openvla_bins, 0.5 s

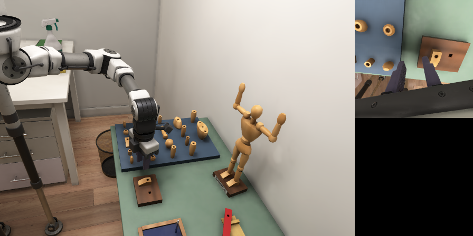R -120 154 833, -11 80 58, 61 52 -60, 33. Base. Camera 1457, 11 -81 -58

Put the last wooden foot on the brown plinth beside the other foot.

108 101 157 136 67 84 76 128 128 128
